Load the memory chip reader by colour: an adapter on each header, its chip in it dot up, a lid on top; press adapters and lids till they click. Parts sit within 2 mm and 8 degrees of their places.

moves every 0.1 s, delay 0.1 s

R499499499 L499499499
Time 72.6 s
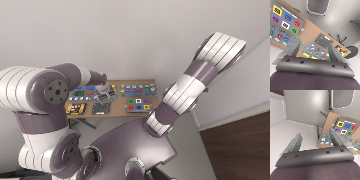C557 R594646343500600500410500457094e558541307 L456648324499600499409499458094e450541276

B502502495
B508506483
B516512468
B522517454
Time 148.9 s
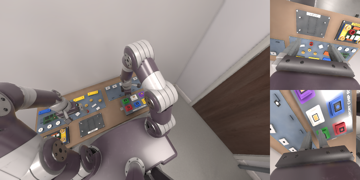C557 R487672350499600500513500401025e505553322 L410649296500600499409499458094e432536261

R519503528500531499500
R519504528500531500500
R519505529501531500500
R519506529501531499500
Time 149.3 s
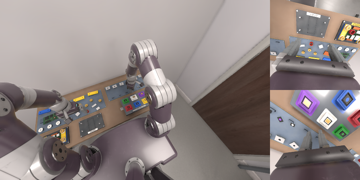C557 R495674363499600499466499406025e510557329 L410649296500600499409499458094e432536261

R518507528501531499500
R518508528501530500500
R515509523501525500500
R512509518501519500500
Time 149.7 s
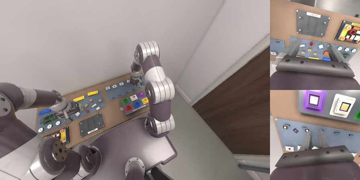C557 R503677376499600500427500432025e515563337 L410649296500600499409499458094e432536261

R507507511501511500500
R504506505
R502503502500501499500
hold
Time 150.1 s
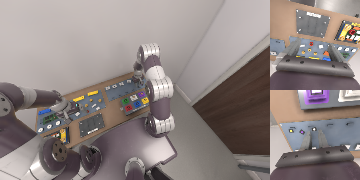C557 R507681382499600500415500447025e517567341 L410649296500600499409499458094e432536261

hold
hold
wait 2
R499499499
hold
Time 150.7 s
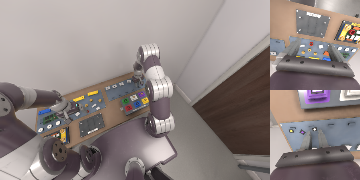C557 R507681382500600500415500447025e517568341 L410649296500600499409499458094e432536261

hold
hold
R501504498
R501508498501500501500
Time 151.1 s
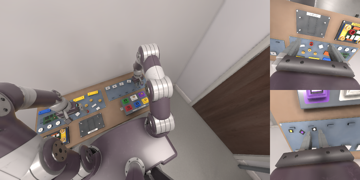C557 R507681382500600500415500447025e516568341 L410649296500600499409499458094e432536261

R500509499
R500508499500500500500
R500505499
R500502499
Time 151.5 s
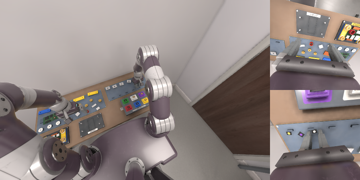C557 R507685382500600501415500447025e516570343 L410649296500600499409499458094e432536261

hold
R500500499500500500487
hold
hold
hold
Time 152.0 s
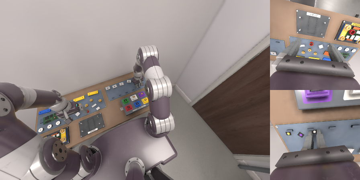C557 R507685382500600500415500447016e516571343 L410649296500600499409499458094e432536261

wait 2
R501493498
R500486496
R497480489500501500500
R494478479500502500500
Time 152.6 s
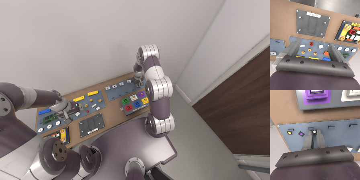C557 R507683381500600501415500447016e516568341 L410649296500600499409499458094e432536261

R491480469500503500500
R489482462499504500500
R488485457499504500500
R488489457499504500500
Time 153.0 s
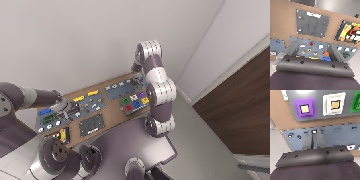C557 R503674369500600501413500451016e515558332 L410649296500600499409499458094e432536261

R489495462499504500500
R491499469499503501500
R495502479
R498504488
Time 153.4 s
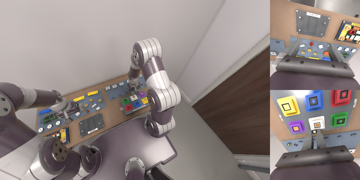C557 R498672353500600501410500456016e512552323 L410649297500600499409499458094e432536261

R499503494500501500500
hold
R500500499
hold
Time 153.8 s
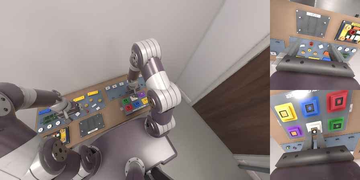C557 R497673350500600501410500457016e511553322 L410649296500600499409499458094e432536261

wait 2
R501503499
R500506500500499500500
R500506500
R500504500500500500511
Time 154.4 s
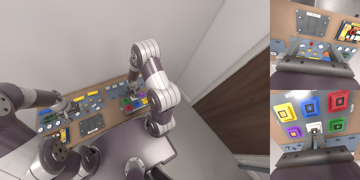C557 R497675350500600500410500457016e510554323 L410649296500600499409499458094e432536261

hold
hold
hold
hold
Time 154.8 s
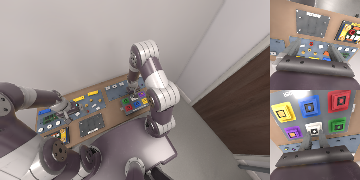C557 R497676350500600500410500457027e510555324 L410649296500600499409499458094e432536261

hold
R501493500
R503487503500499500497
R507486511500495500500
R512489520500489500500
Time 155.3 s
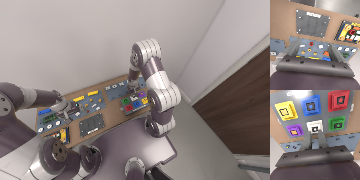C557 R498672351500600500411500455024e511553323 L410649296500600499409499458094e432536261

R517494529500482500500
R520500535500477500500
R521504538500475499500
R520508537501475499500
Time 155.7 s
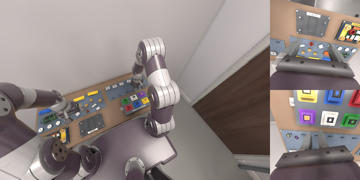C557 R505671365499600499427499431024e516554328 L410649296500600499409499458094e432536261

R520511536501474500500
R520513534501475500500
R517513530501480499500
R513512523501485499500
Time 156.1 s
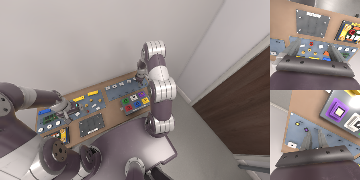C557 R514676381499600499458499409024e521562338 L410649296500600499409499458094e432536261

R508511514502491500500
R504508507501496500500
R502503502
R501501500
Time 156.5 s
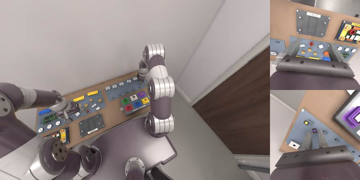C557 R517680387499600500469500405024e523569343 L410649296500600499409499458094e432536261

hold
hold
R499504499501500500500
R499509499
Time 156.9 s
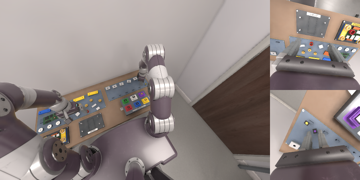C557 R517681387500600500469500405024e523569343 L410649296500600499409499458094e432536261

R500509499
R500507499
R500505499
R500502499
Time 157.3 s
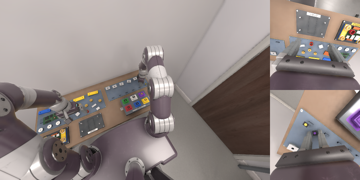C557 R517685387500600501469500405024e523572345 L410649296500600499409499458094e432536261

hold
R500500499500500500486
hold
hold
hold
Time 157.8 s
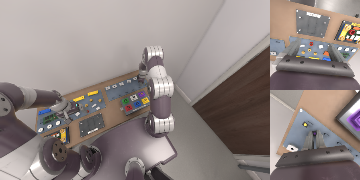C557 R517685387500600500469500405014e523572345 L410649296500600499409499458094e432536261

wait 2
R500494497
R500488493500499500500
R499485485500493500500
R499484477500486500500
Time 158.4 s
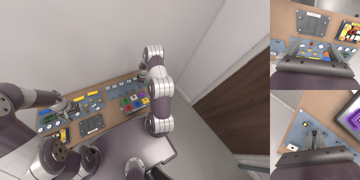C557 R517683385500600501470501405014e523570343 L410649296500600499409499458094e432536260

R498483469500478499500
R498483464500472499500
R498484461499469500500
R498486461499469500500
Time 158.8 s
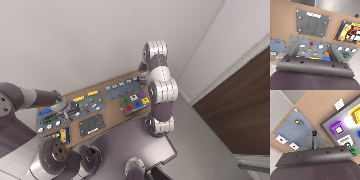C557 R516676373500600502501502400014e522560335 L410649296500600499409499458094e432536261

R499491465499474500500
R499495471499481500500
R499499481499489500500
R500502489499495500500
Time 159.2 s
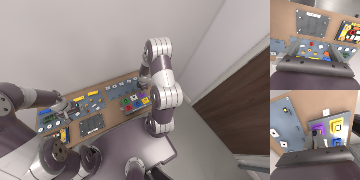C557 R515672359500600501539501408014e522553326 L410649297500600499409499458094e432536261

R500502494500498500500
hold
R500499499500500500500
hold
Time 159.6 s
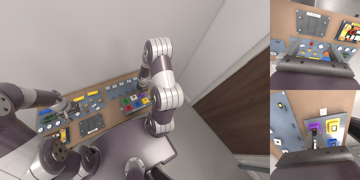C557 R515673356500600501543501410014e521553325 L410649296500600499409499458094e432536261

R501500500
R501503500
R500506500
R500506499
R500504499500500500511
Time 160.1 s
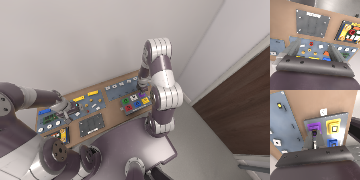C557 R515675356500600500543500410014e521554327 L410649296500600499409499458094e432536261

hold
hold
hold
hold
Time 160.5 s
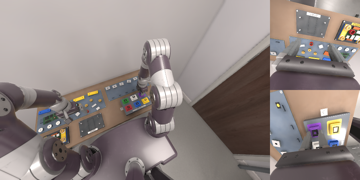C557 R515676356500600500543500410025e521555328 L410649296500600499409499458094e432536261

hold
R501496500
R501492502500501500500
R503490507500508500500
R505491513500516500500
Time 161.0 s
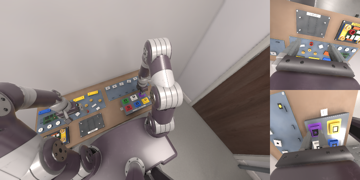C557 R515674357500600500541500409025e521554327 L410649296500600499409499458094e432536261

R507494519500524500500
R508497523500531500500
R508500524500534500500
R508502525501535500500
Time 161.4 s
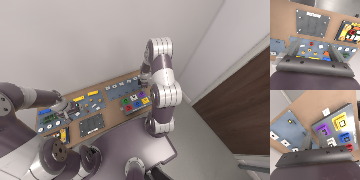C557 R518672366500600500502500400025e524554329 L410649296500600499409499458094e432536261

R508503525501535500500
R509504524500535500500
R509505524500535500500
R508506523501534500500
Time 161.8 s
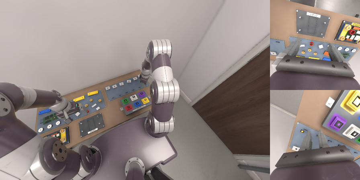C557 R522674377500600500450499413025e526559335 L410649296500600499409499458094e432536261

R508507523501534499500
R507508522501533500500
R506509518501528500500
R505508514501521500500
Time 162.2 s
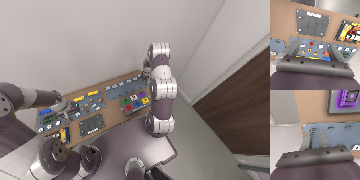C557 R525678387500600500414500449025e528566342 L410649296500600499409499458094e432536261

R503506509501512500500
R502505504501505500500
R501503500500502500500
hold
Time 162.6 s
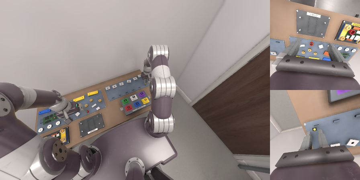C557 R527681391500600500407500464025e529571345 L410649296500600499409499458094e432536261

hold
R499503499501500500500
R499508499501501500500
R500510499
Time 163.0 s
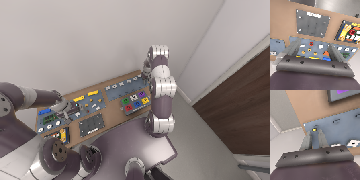C557 R527682391500600501406500465025e529571345 L410649296500600499409499458094e432536261

R500507499
R500504499
R500502499
hold
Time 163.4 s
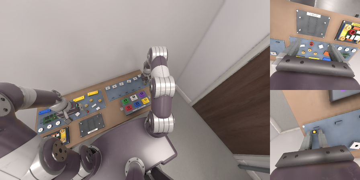C557 R527685391500600501406500465025e529574346 L410649296500600499409499458094e432536261

R500500499500500500486
hold
hold
hold
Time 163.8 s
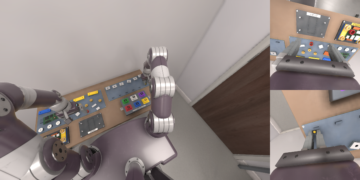C557 R527685391500600501406500465015e529574347 L410649296500600499409499458094e432536261

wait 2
R500492498
R499484496
R498479487
R498477476500499500500
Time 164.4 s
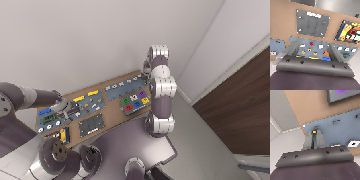C557 R526681390500600501406500465015e528571345 L410649296500600499409499458094e432536260

R497479464499498500500
R496482455499497500500
R496486451499497500500
R496490448499497500500
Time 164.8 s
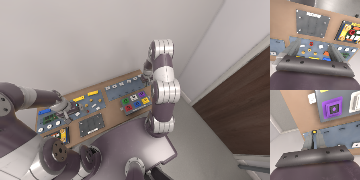C557 R525673374500600502408501462015e528559335 L410649296500600499409499458094e432536261

R495494448499497500500
R496497449499497500500
R497500455499497500500e497489485 Le500501500
R497503464
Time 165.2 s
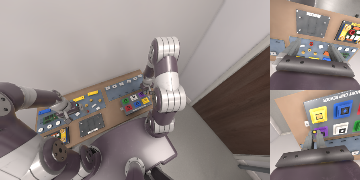C557 R523671352500600501409501458015e526551323 L410649297500600499409499458094e432536261

R498505476
R499505486
R500503493
hold
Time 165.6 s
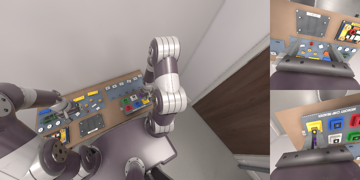C557 R522673343500600501410500457015e525549321 L410649297500600499409499458094e432536261

hold
R500503499500499500500
R500506499
R500506500
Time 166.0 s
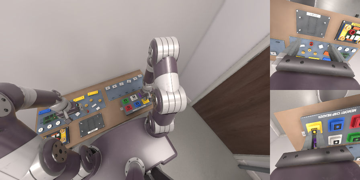C557 R522674343500600500410500456015e525550321 L410649297500600499409499458094e432536261

R500504500500500500511
R500502499
hold
hold
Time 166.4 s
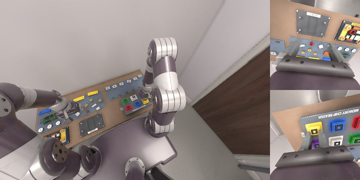C557 R522676343500600500410500456026e525552323 L410649296500600499409499458094e432536261

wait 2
R498496504
R496492511
R493493521
R490496530
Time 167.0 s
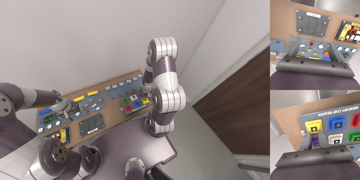C557 R521674345500600500410500456026e524551323 L410649296500600499409499458094e432536261

R487498539
R484499546
R484501548
R484502548501500500524
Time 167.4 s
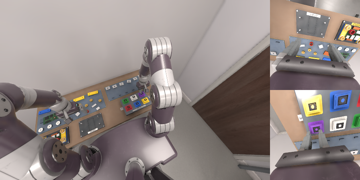C557 R515673362500600500410500456026e522555329 L410649296500600499409499458094e432536261

R483503548
R484504548
R484505547501500501500
R484506547
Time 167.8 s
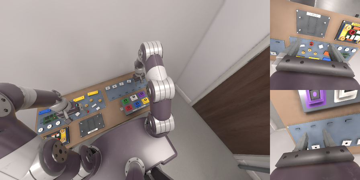C557 R508675383501600500410500456050e518564340 L410649296500600499409499458094e432536261

R486507541
R489507532
R493507520
R496506512
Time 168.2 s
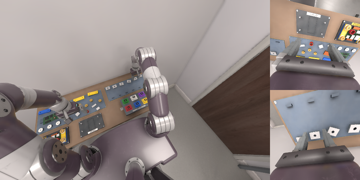C557 R502678401500600499410500456050e515577348 L410649296500600499409499458094e432536260

R499503505
hold
hold
R500499499
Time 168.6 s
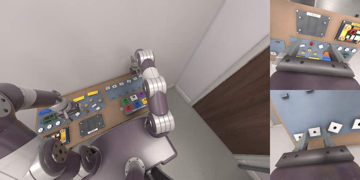C557 R501680405500600500410500456050e514581350 L410649296500600499409499458094e432536260

R500500499
R500505499
R501509499
R501508500
